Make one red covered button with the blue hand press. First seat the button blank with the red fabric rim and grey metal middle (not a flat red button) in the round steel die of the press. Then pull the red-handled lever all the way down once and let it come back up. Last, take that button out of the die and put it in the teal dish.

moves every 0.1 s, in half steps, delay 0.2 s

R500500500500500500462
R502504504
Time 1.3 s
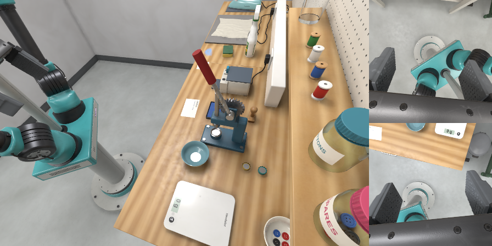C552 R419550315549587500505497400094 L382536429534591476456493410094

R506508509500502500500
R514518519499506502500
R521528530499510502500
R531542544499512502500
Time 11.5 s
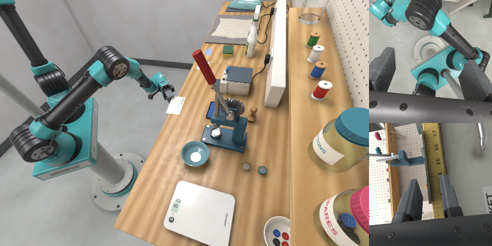C552 R462674428543500410499600500028 L382536429534591476456493410094

hold
hold
R500496500500500500491
R500492500500500500472
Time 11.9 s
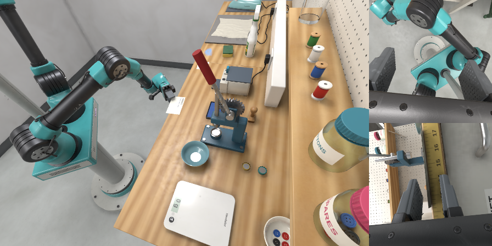C552 R463674427543500410499600500027 L382536429534591476456493410094

R500492500
hold
hold
R500500500
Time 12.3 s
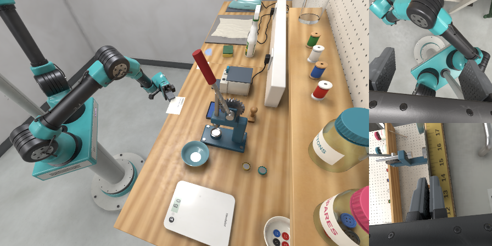C552 R463673427543500410499600500000 L382536429534591476456493410094

R500494500
R500482500
R499466497502500501500
R500452493502498504500
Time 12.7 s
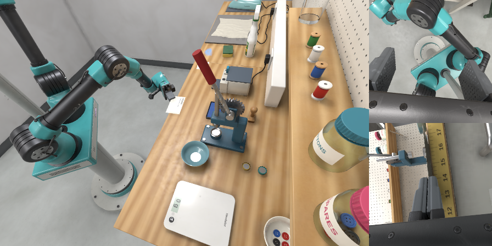C552 R463670427543500410499600500000 L382536429534591476456493410094

R499442480503492509500
R498436463506486516500
R499438444511482524500
R500444431515478529500
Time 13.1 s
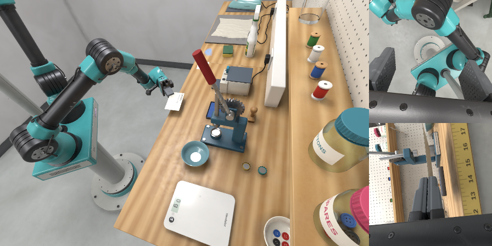C552 R463659423548506412492600503000 L382536429534591476456493410094

R501448422519478529500
R505450420521480526500
R509452417521480523500
R513452415522480521500
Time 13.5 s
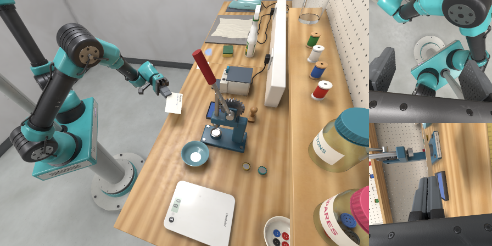C552 R463647406558528423471595512000 L382536429534591476456493410094

R517454413523482520500
R519456409525484516500
R519464409522484514500
R521468411521484512500
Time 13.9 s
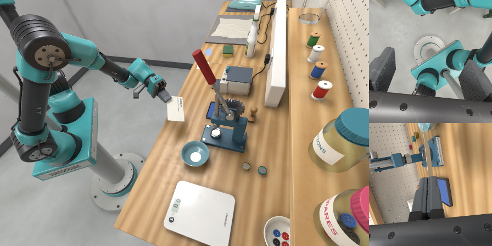C552 R467637387562549439455586522000 L382536429534591476456493410094

R524470408519484510500
R527474408518486509500
R531478406516484508500
R535482406516482505500
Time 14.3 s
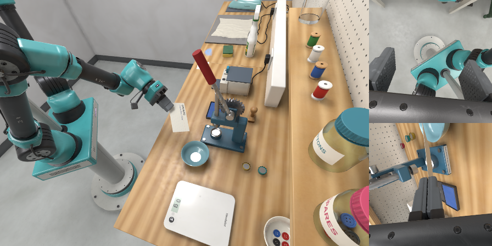C552 R473630365564563456444578528000 L382536429534591476456493410094

R542486408512482503500
R549488408511482502500
R554494414509478504500
R561496418508476503500
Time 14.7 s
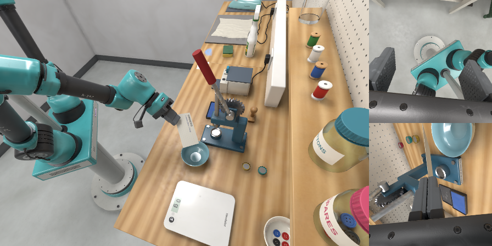C552 R481628347567568469438574527000 L382536429534591476456493410094

R568502425504476501500
R575506430504474498500
R581510438502472497500
R585512443499470494500
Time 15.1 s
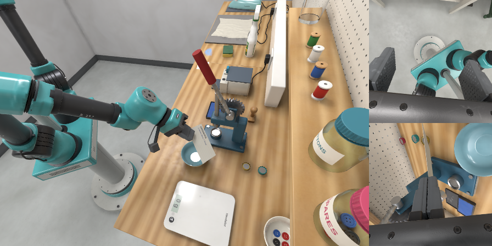C552 R498628328571569487433572516000 L382536429534591476456493410094

R593516446496470495500
R592518451496470495500
R596522456496470492500
R590520461495472489500
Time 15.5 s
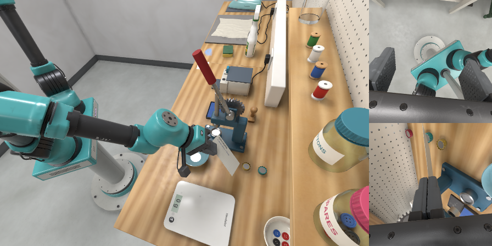C552 R515631318574567500433574501000 L382536429534591476456493410094

R575516473496478492500
R556512480494486494500
R548510486496488495500
R543510485496490495500
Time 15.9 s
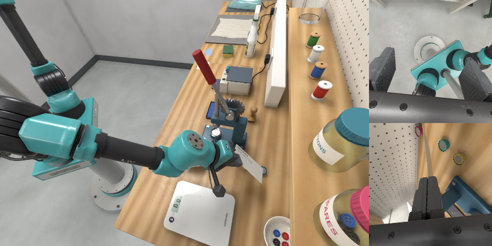C552 R530635311577563510438577487000 L382536429534591476456493410094

R555514486494488494500
R570522484496486492500
R575530485496488492500
R567530493496492492500
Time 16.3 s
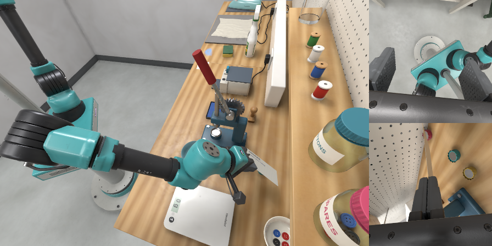C552 R544640307578560516444579477000 L382536429534591476456493410094

R555528503
R541522508
R527516506
R517510504
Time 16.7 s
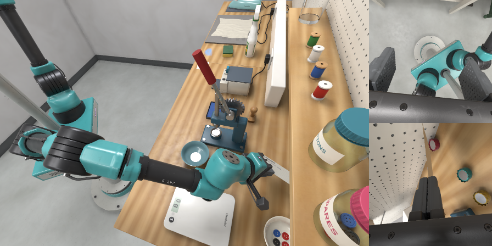C552 R555646308579558517446580475000 L382536429534591476456493410094

R511506502
hold
hold
R500500500500498500500
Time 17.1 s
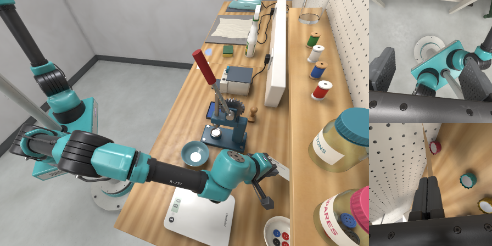C552 R557647308580558517446580475000 L382536429534591476456493410094

R502502501
R505504503
R507506507
R507506507
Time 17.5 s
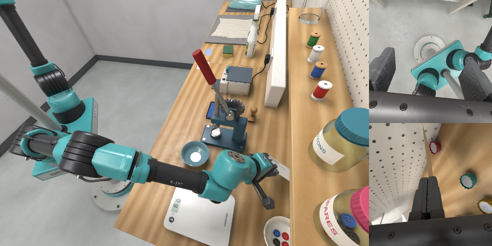C552 R557647309579558517446580474000 L382536429534591476456493410094

R508506505
R508506505
R508508505
R507506504
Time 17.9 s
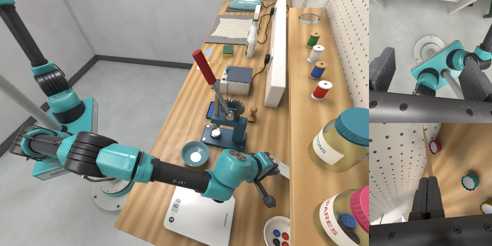C552 R559649310579558517446580474000 L382536429534591476456493410094

R507508504
R503508502
R502510501
R500510500
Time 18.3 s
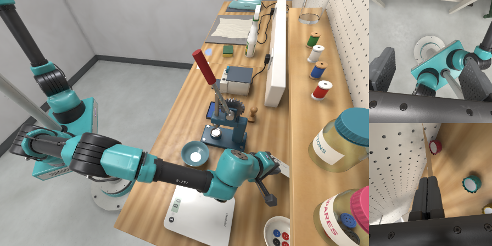C552 R560650311579558517447580474000 L382536429534591476456493410094

R500510500
R500508500
R500506500
R500500500
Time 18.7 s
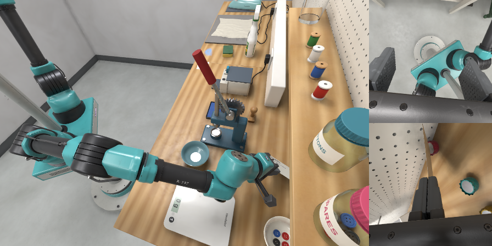C552 R560652311580558517447581474000 L382536429534591476456493410094

hold
hold
hold
hold
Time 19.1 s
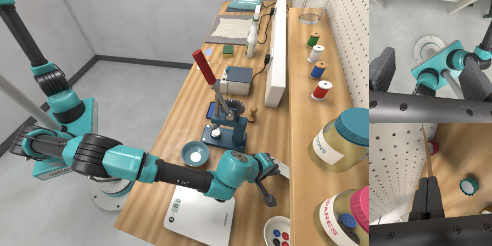C552 R560652311579558517447581474000 L382536429534591476456493410094

hold
R497500501499500502500
R494500498
R491500496
R487502494
R484502492
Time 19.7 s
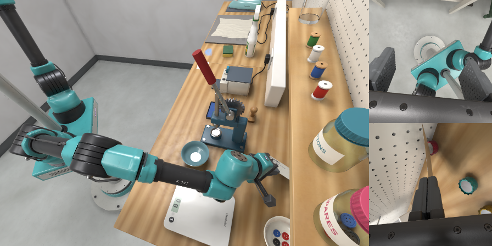C552 R559652310579559517446580474000 L382536429534591476456493410094

R484502492
R481502492
R483504493
R482502491
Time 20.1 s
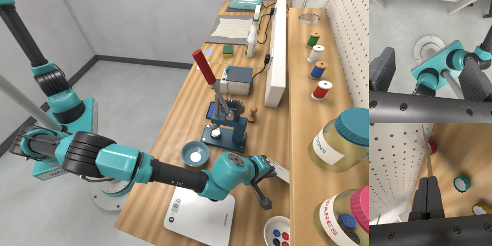C552 R555652308579558517446580474000 L382536429534591476456493410094

R483504493
R481504492
R484502495
R488502497
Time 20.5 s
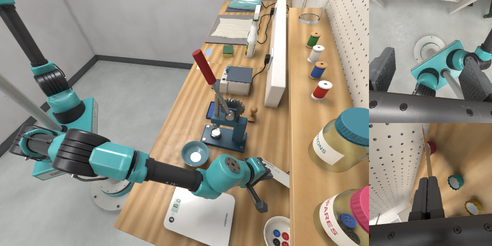C552 R553652307579558517447580474000 L382536429534591476456493410094

hold
hold
R498496499
R497492501
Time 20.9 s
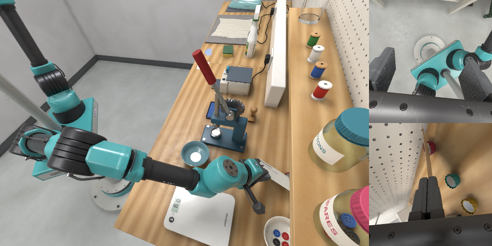C552 R552652306579558517447580474000 L382536429534591476456493410094

R502488501
R509488504
R522494507500498500500
R531502511501498498500
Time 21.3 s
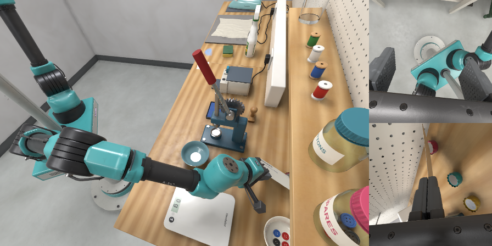C552 R552650307579559517446580474000 L382536429534591476456493410094

R531510511501498498500
R525510509
R514512504500498500500
R506516502
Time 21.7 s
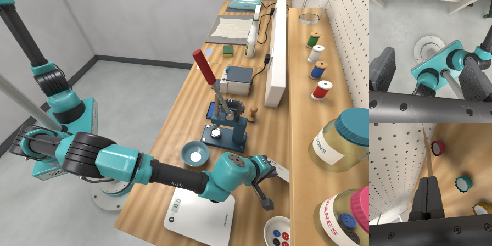C552 R559652309579558519447581473000 L382536429534591476456493410094

R503514499
R500512500499500502500
R497506498
R492500495499500502500
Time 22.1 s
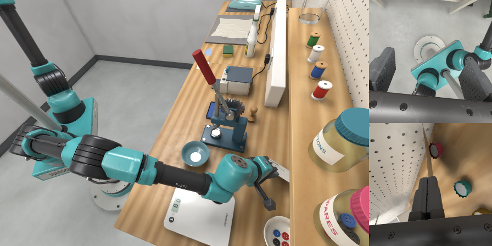C552 R559654309579559519447580473000 L382536429534591476456493410094

R481498490498500503500
R471496486497500505500
R469496485498500506500
R468496484498500506500
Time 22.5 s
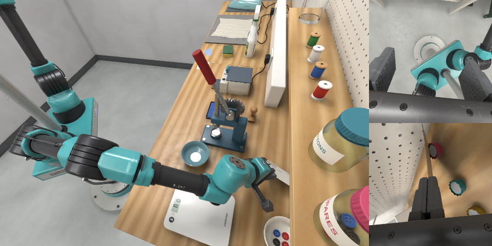C552 R555654307578561518445579472000 L382536429534591476456493410094

R468496484497500505500
R468496486497500505500
R468496486
R469496485498500503500
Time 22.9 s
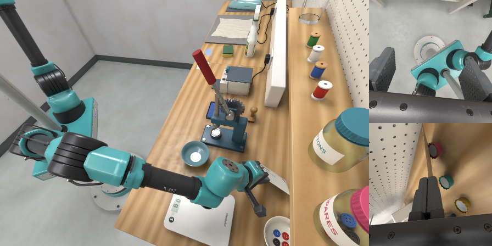C552 R548653303575564517442576470000 L382536429534591476456493410094

R477498487
R487500494501500503500
hold
R498502499499500502500
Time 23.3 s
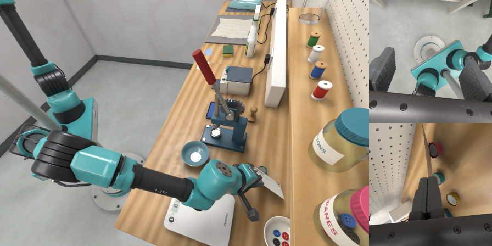C552 R544652301574565516441575470000 L382536429534591476456493410094

hold
hold
hold
hold
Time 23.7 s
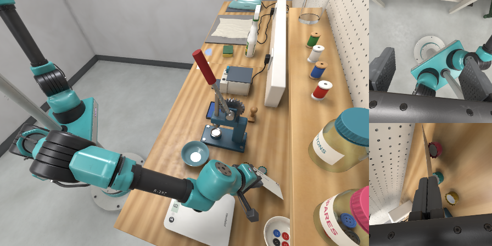C552 R544652301574565516441574469000 L382536429534591476456493410094

hold
R497502501
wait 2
R500502500
hold
R500498500
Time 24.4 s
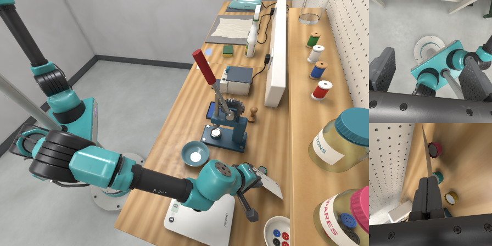C552 R544653301574565516441574469000 L382536429534591476456493410094

R500490500
R496476502
R488460507502502501500
R474452514505506503500
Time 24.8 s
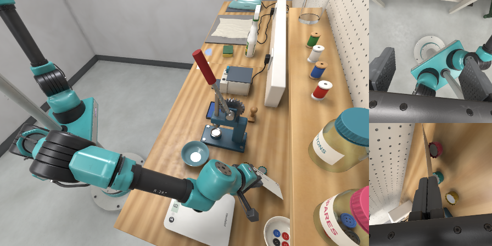C552 R544651301574566516440574469000 L382536429534591476456493410094

R452454521508510505500
R431458529511514505500
R414460539514520504500
R407466547513524506500
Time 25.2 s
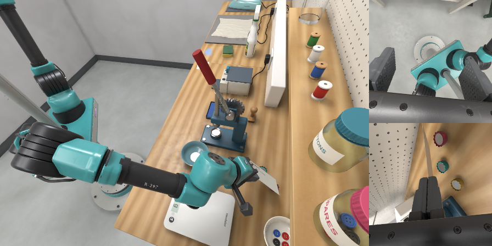C552 R536642305573567515437574476000 L382536429534591476456493410094

R407470547511526505500
R409474550512528503500
R409480550511530502500
R413488553507530504500
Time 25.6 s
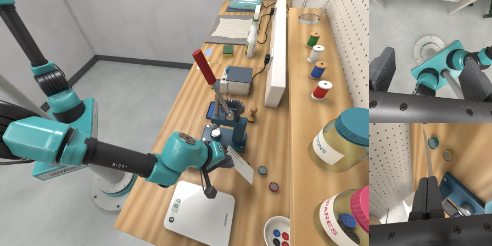C552 R516634315573568508433574495000 L382536429534591476456493410094

R412490557507528504500
R418494559505528503500
R423494562501528503500
R427496571501526503500
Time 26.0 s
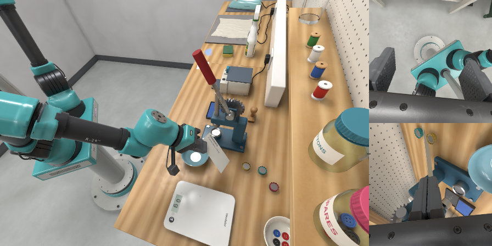C552 R497631326573569496433572515000 L382536429534591476456493410094

R432498575499524502500
R436500583496522502500
R439500589494522501500
R448502590493520500500
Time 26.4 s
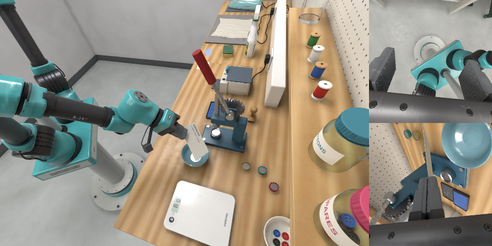C552 R481630342570569482436572528000 L382536429534591476456493410094

R455506597488518500500
R468508596487516498500
R476514599487516498500
R483518599485518497500
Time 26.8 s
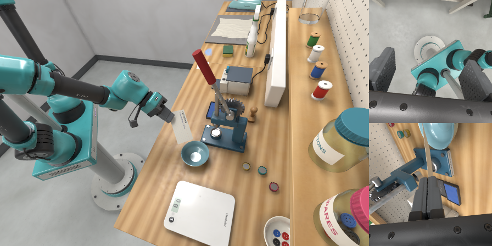C552 R470631362567567468441574532000 L382536429534591476456493410094

R492522595483520496500
R503528598483522493500
R513532593484524492500
R526538591483528489500
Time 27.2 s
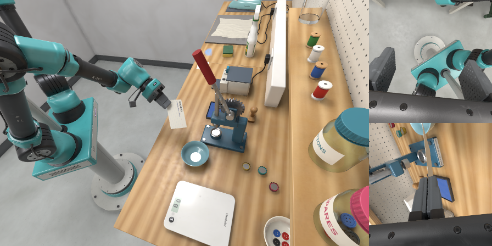C552 R467635383563561452447579531000 L382536429534591476456493410094

R534540587484532487500
R542544582487536487500
R548542577492538483500
R547540567495536482500
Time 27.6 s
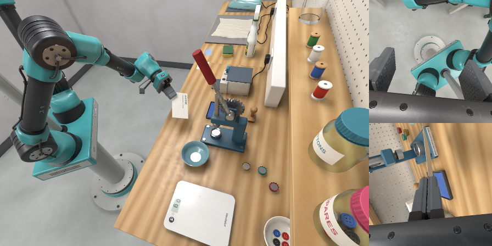C552 R473643403554549432462586533000 L382536429534591476456493410094

R540540552497530486500
R527536532499520490500
R513536516499510494500
R504534505
